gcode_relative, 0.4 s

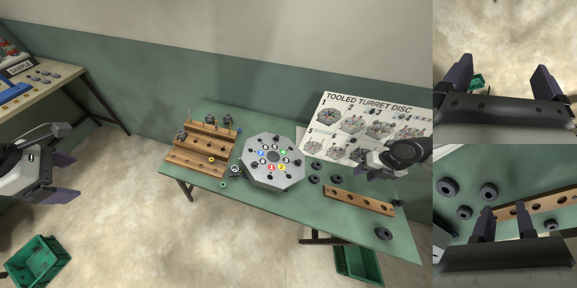R 454 -577 98, 0 1 -100, -48 -88 -1, 35. L 361 358 296, 11 -18 -98, -84 -54 0, 94. Base. Head 0 55. Camera 232 0 627, 57 0 -82, 0 -100 0

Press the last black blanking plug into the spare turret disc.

T1 G91 G1 X-54.4 Y-93.1 Z-15.4 A-0.3 B0.0 C-12.3 S35.0
